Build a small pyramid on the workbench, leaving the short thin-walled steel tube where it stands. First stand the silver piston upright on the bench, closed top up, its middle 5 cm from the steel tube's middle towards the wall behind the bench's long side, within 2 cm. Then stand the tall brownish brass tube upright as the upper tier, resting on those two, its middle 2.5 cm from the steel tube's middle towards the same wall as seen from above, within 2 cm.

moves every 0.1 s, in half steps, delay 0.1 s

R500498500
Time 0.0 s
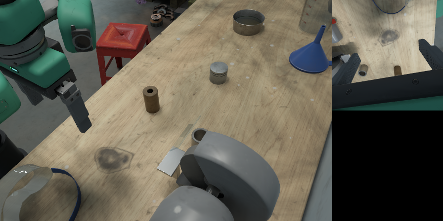C549 R449583319500600500416499555110e404478334

R514502514500504500500
R535508533500510500500
R556512552500516500500
R570514564500520500500
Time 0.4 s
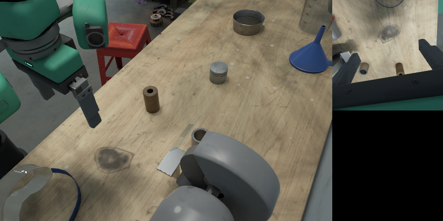C549 R455585326499600501420499560110e411480339

R576514568499522498500
R578516567499522498500
R578516569501522497500
R579514571500522496500
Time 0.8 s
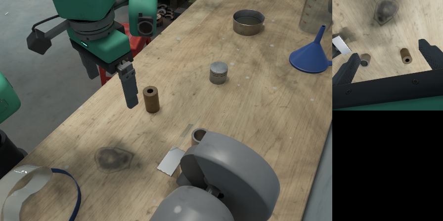C549 R472589341498600500432499573110e426485351

R579514571500522496500
R578518569501522497500
R578514569501522497500
R574516569501522497500
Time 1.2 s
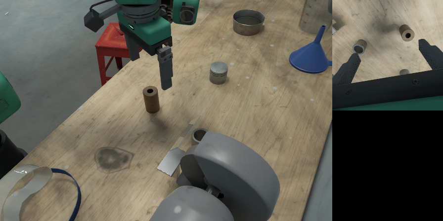C549 R488593357498600500445499584110e440492363

R578514569500522496500
R577518570499522498500
R578516569499522498500
R578516569500522496500
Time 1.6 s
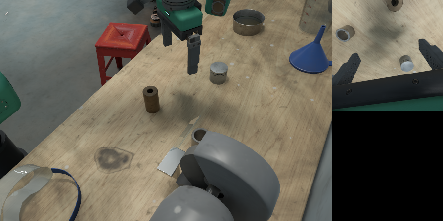C549 R505597373498600499460500592110e452502374

R578516567500522496500
R578518567501522497500
R572522563501520497500
R565526558502520495500
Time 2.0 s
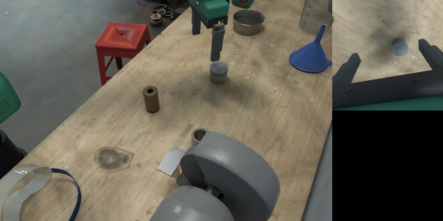C549 R521601388498600499475500597110e465517383

R554530547502518495500
R541540535501516497500
R529542523499512498500
R515524509499508498500
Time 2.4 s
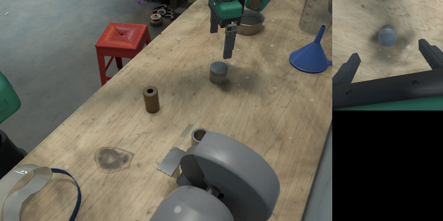C549 R530610397499600500487500599110e472533388

hold
R500496496
hold
hold
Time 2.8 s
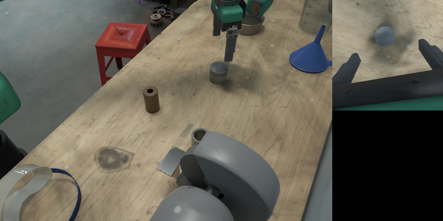C549 R531611397500600500488500599110e472534388

hold
R499496498
R499494498
hold
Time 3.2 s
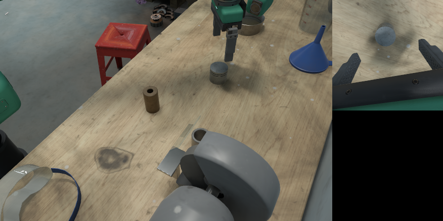C549 R531610397500600500488500599110e472534388

hold
R498524496
R497552493
R499566492
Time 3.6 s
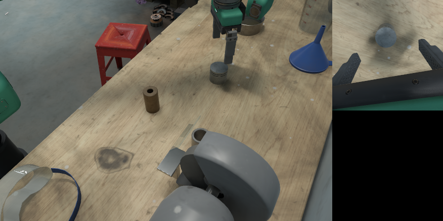C549 R531616396500600500488500599110e472536388

R498564494502498499500
R498560496
R501548497
R502534499
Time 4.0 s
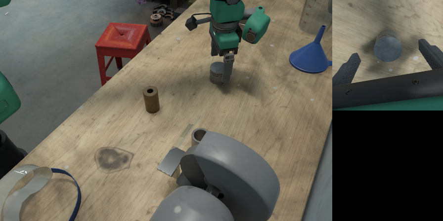C549 R531630395499600500487500599110e474544387

R498524501
R498512501
hold
hold
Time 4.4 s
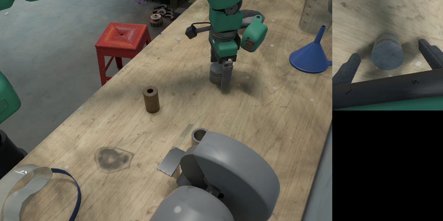C549 R531633395500600500487500599110e474546387

R499496498500500500460
R499498498500500500460
R500498500500500500460
R500498500500500500460
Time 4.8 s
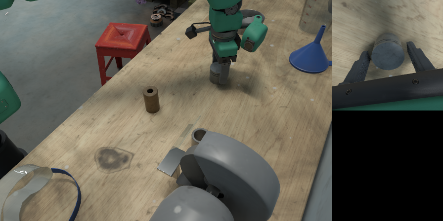C549 R531633395500600500487500599059e474546387

R500498500500500500460
R499498498500500500490
R499494498500500500490
R498476494500500500490
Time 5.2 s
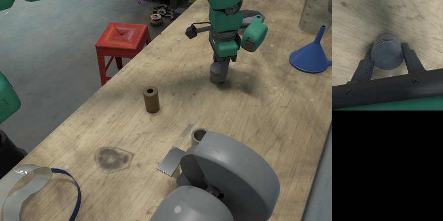C549 R531633395500600500487500599051e474546387

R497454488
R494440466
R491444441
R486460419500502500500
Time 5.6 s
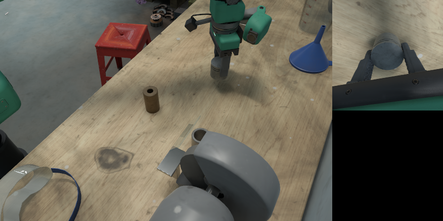C549 R530623388500600500487500599051e472537383

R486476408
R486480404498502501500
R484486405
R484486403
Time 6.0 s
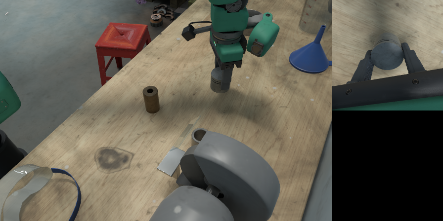C549 R527619368500600500489500599051e470530370

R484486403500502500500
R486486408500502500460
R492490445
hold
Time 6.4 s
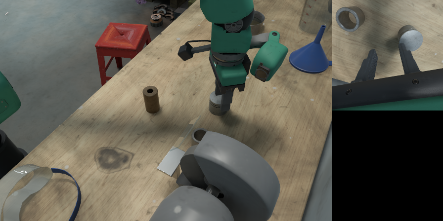C549 R525617350500600501490499599034e468529358

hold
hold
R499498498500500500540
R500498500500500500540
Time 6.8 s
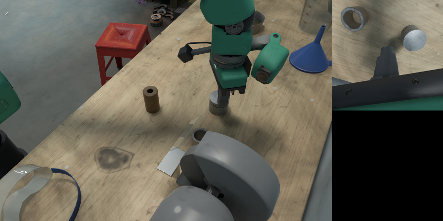C549 R525617350500600500489500599000e469529359

R500498500500500500540
R500496500500500500540
R500498500500500500540
R500498500500500500540
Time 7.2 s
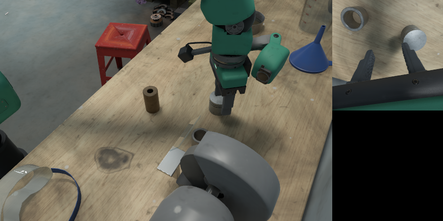C549 R525617350500600500489500599080e469529359

R500498500500500500530
hold
R498498501
R501510519
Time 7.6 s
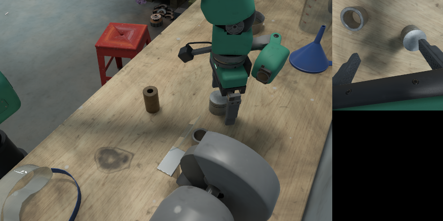C549 R525617350500600500489500599110e469529359

R507524543500498500500
R512538560
R511548563500498500500
R505552543
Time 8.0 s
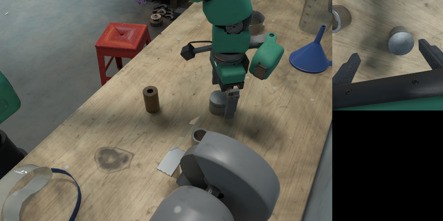C549 R527625362500600500488500599110e471535366

R502552525
R502542510
R501530502
R499516498
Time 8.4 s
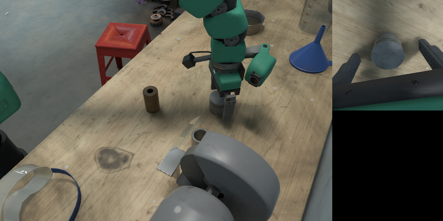C549 R527636365500600500488500599110e473542369

R499504498
hold
hold
R500498500500500500460
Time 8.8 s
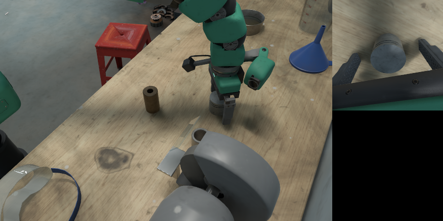C549 R527636365500600500488500599110e473542369

R500498500500500500460
R497498499500500500460
R497498499500500500460
R500498500500500500460
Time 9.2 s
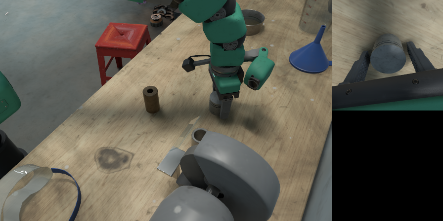C549 R527636365500600500488500599053e473542369

R500498500500500500460
R500498500500500500490
R499498498500500500490
R499490498500500500490
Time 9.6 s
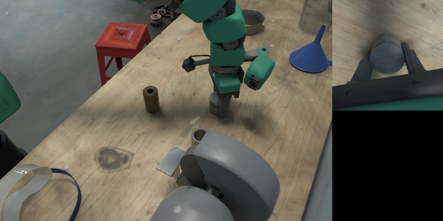C549 R527636365500600500488500599051e473542369

R498468494
R497446482
R492434456
R491438430500502500500
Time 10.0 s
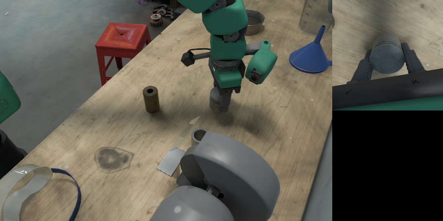C549 R526627360500600500488500599051e471535366

R487454412
R487470406501502502500
R486480408
R488488418500502500500
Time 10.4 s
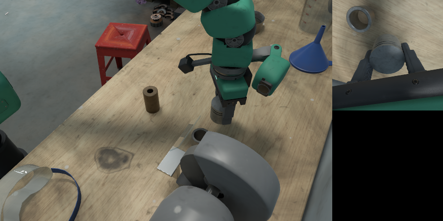C549 R524619341500600501489499599051e469531353

R490496433
R492500454498502501500
R495500478
hold
